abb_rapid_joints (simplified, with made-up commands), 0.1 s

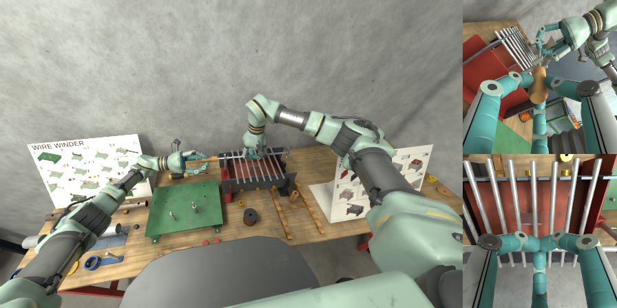R joints 78 32 -81 86 -137 112 139, 557 -181 1010, 0 0 -100, 54 84 0, 1, tips 0 -6 131, 5 2 132, -12 6 131. L joints 50 23 -58 52 -56 83 -127, 571 19 1019, -3 -100 -1, 0 -1 100, 17, tips 0 14 145, 15 -9 145, -15 -9 145. Torso joints 485. Base. Camera 108 -13 1522, 68 -11 -72, -16 -99 0
T_ROB_R: MoveAbsJ [77.9,32.0,-81.1,86.0,-137.2,111.7,139.3], v10, fine, tool0;
T_ROB_R: g_MoveTo 0.8;
T_ROB_R: Set_thumb [0.0,-6.0,131.3];
T_ROB_R: Set_index [4.8,2.5,131.7];
T_ROB_R: Set_middle [-12.3,6.4,131.1];
T_ROB_L: MoveAbsJ [50.1,23.0,-58.0,51.9,-56.4,82.5,-126.6], v10, fine, tool0;
T_ROB_L: g_MoveTo 17.3;
T_ROB_L: Set_thumb [0.0,14.4,145.0];
T_ROB_L: Set_index [15.4,-9.4,145.2];
T_ROB_L: Set_middle [-14.8,-9.4,145.0];
Set_torso [485.2];
Set_base [0.0,0.0,0.0];

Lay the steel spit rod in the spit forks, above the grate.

T_ROB_R: MoveAbsJ [78.1,31.2,-81.2,85.6,-137.1,111.7,139.2], v40, fine, tool0;
T_ROB_R: g_MoveTo 18.5;
T_ROB_R: Set_thumb [0.0,13.3,113.8];
T_ROB_R: Set_index [-20.0,-12.0,102.1];
T_ROB_R: Set_middle [13.4,-7.6,105.6];
T_ROB_L: MoveAbsJ [50.0,22.2,-58.0,52.4,-56.4,81.4,-125.9], v50, fine, tool0;
T_ROB_L: g_MoveTo 30.5;
T_ROB_L: Set_thumb [0.0,-12.7,128.0];
T_ROB_L: Set_index [-26.5,11.6,104.4];
T_ROB_L: Set_middle [26.1,11.5,105.3];
Set_base [0.1,0.0,0.0];
